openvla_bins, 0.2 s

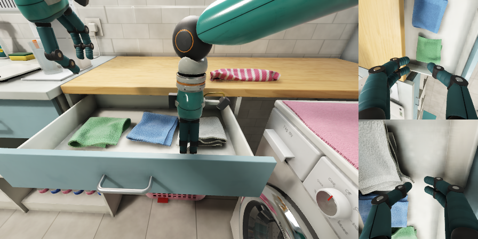R 23 60 391, 0 86 51, -5 51 -86, 24, tips 0 -22 145, 12 20 146, -12 20 146. L -229 -137 348, 2 59 81, -4 81 -58, 36, tips 0 27 146, 12 -26 146, -12 -26 146. Base. Head 0 33. Camera 1063, 0 -84 -54

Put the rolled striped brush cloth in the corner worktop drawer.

131 120 123 128 128 128 49 128 128 128 128 128 128 128 128 128 128 128 128 128 128 128 74 128 128 128 128 128 128 128 128 128 128 128 128 128 128
